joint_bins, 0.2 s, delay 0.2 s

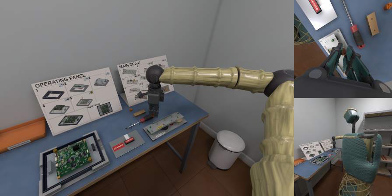R joints 105 58 79 119 97 88 1, 641 -251 113, 0 -1 -100, 86 -52 0, 14. Torso joints 592. Base. Head -20 35. Camera 133 -30 607, 77 -27 -58, -33 -94 0

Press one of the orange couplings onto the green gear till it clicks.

127 127 127 132 127 125 130 0 128 128 128 128 128 128
